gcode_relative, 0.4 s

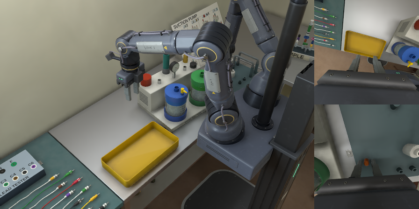R 341 -244 29, 0 0 -100, -8 -100 0, 28. L 350 377 324, -1 0 -100, 17 -99 0, 39. Base. Camera -383 999 1121, 52 -54 -66, -72 -70 0

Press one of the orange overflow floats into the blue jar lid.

T1 G91 G1 X-0.1 Y0.4 Z-0.5 A0.0 B0.0 C-0.5 S22.3
